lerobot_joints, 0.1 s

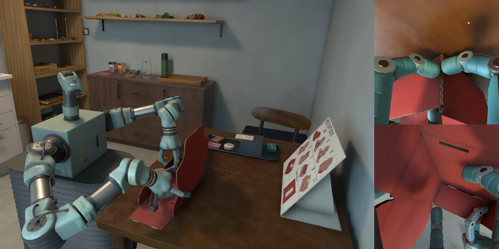R joints 74 51 -58 115 100 -67 -63, 553 -116 46, 48 66 -57, -80 59 2, 72, tips 0 -45 147, 37 22 146, -38 22 146. L joints 103 30 -85 111 -115 104 122, 466 62 25, 15 -16 -98, 32 94 -11, 10, tips 0 15 130, 6 -1 128, -13 -12 132. Torso joints 64. Base. Camera 793 -962 620, -24 91 -34, 96 27 4
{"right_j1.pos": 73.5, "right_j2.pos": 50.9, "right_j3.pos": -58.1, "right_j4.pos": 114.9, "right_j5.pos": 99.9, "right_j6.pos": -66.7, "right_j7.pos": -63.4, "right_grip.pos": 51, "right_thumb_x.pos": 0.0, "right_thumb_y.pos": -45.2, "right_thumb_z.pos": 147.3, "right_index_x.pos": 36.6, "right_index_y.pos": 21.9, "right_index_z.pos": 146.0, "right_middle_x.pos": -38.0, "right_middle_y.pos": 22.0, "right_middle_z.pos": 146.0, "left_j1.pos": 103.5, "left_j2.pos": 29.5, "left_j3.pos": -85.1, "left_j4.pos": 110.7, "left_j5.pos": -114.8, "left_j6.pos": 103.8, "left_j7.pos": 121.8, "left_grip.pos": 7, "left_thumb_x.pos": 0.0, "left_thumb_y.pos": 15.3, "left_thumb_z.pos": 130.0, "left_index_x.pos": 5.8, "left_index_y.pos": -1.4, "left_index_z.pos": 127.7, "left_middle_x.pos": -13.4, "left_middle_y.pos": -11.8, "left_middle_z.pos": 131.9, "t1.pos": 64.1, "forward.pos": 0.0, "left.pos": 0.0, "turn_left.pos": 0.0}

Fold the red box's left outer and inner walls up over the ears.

{"right_j1.pos": 72.2, "right_j2.pos": 50.7, "right_j3.pos": -58.6, "right_j4.pos": 115.0, "right_j5.pos": 98.2, "right_j6.pos": -66.6, "right_j7.pos": -64.1, "right_grip.pos": 70, "right_thumb_x.pos": 0.0, "right_thumb_y.pos": -44.2, "right_thumb_z.pos": 146.3, "right_index_x.pos": 79.6, "right_index_y.pos": 29.0, "right_index_z.pos": 140.0, "right_middle_x.pos": -38.3, "right_middle_y.pos": 22.3, "right_middle_z.pos": 146.1, "left_j1.pos": 103.0, "left_j2.pos": 29.9, "left_j3.pos": -84.9, "left_j4.pos": 111.1, "left_j5.pos": -115.2, "left_j6.pos": 103.3, "left_j7.pos": 122.1, "left_grip.pos": 0, "left_thumb_x.pos": 0.0, "left_thumb_y.pos": 5.2, "left_thumb_z.pos": 121.8, "left_index_x.pos": -2.2, "left_index_y.pos": 2.5, "left_index_z.pos": 121.5, "left_middle_x.pos": -1.4, "left_middle_y.pos": 3.9, "left_middle_z.pos": 117.0, "t1.pos": 63.8, "forward.pos": -0.1, "left.pos": -0.1, "turn_left.pos": 0.0}
